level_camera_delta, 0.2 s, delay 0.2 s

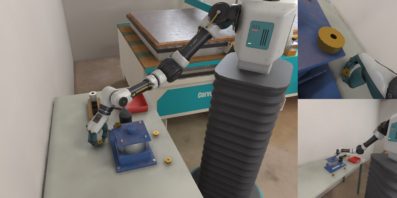R -228 738 811, 0 100 0, -63 0 -77, 18, tips 16 31 124, 23 64 125, 5 64 125, -10 43 56, -22 42 51. Base. Camera 754, 0 53 85, 100 1 0

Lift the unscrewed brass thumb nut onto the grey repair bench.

R499500500500501500514t500492500i500508500m500508500r500499503l500499503 B500500500
